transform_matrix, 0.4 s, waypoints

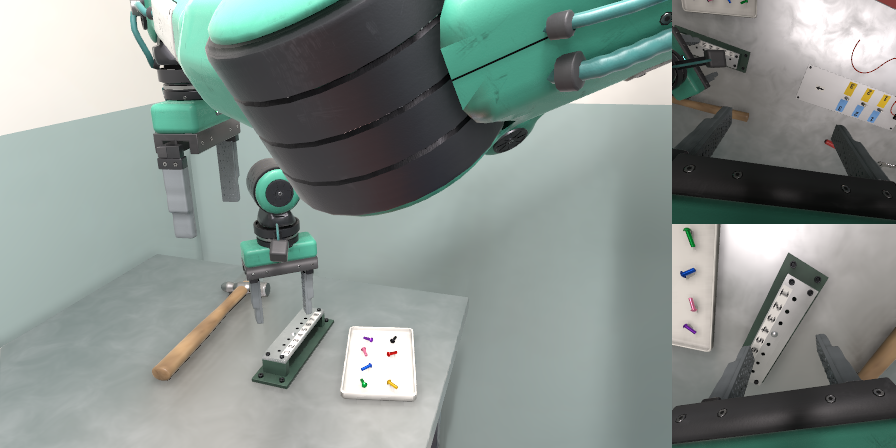R 651 -199 82, 0 -1 -100, 87 50 0, 69. L 662 -7 321, 0 0 -100, 0 100 0, 110. Camera 406 511 505, 20 -92 -35, -98 -20 -3
right matrix: -0.496 0.868 -0.002 0.651 0.868 0.496 -0.006 -0.199 -0.005 -0.005 -1.000 0.082; gripper: 0.069
left matrix: -1.000 0.000 -0.003 0.662 0.000 1.000 0.002 -0.007 0.003 0.002 -1.000 0.321; gripper: 0.110

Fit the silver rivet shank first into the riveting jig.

right matrix: -0.498 0.867 -0.006 0.657 0.867 0.498 -0.003 -0.212 0.000 -0.007 -1.000 0.154; gripper: 0.110
left matrix: -1.000 0.000 -0.002 0.661 0.000 1.000 0.002 -0.007 0.002 0.002 -1.000 0.321
